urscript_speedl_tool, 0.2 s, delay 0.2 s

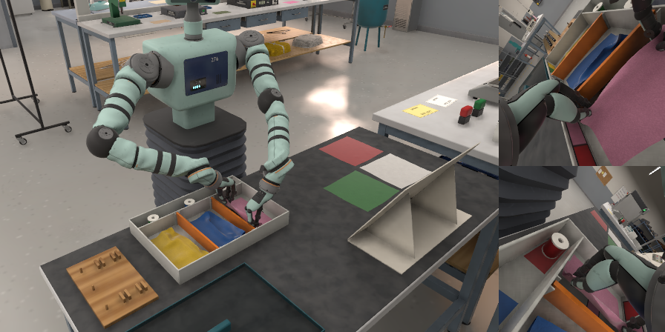R -78 818 1193, 8 99 6, 77 -10 64, 0, tips 13 30 105, 16 41 105, 4 41 105. L 18 818 1070, 7 100 6, 76 -10 64, 0, tips 14 -37 104, 21 -45 106, 4 -42 103. Base. Camera 856, 0 50 87, 100 0 0

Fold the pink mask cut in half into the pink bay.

speedl(in_tool([0.003, -0.003, 0.005, 0.00, 0.00, 0.00]), a=5) # right
rq_move(255) # right
set_thumb([0.000, 0.000, 0.000]) # right
set_index([0.000, 0.000, 0.000]) # right
set_middle([0.000, 0.000, 0.000]) # right
speedl(in_tool([0.005, 0.002, 0.001, 0.00, 0.00, 0.00]), a=5) # left
rq_move(255) # left
set_thumb([0.000, 0.000, 0.000]) # left
set_index([0.000, 0.000, 0.000]) # left
set_middle([0.000, 0.000, 0.000]) # left
set_base([0.000, 0.000, 0.00])
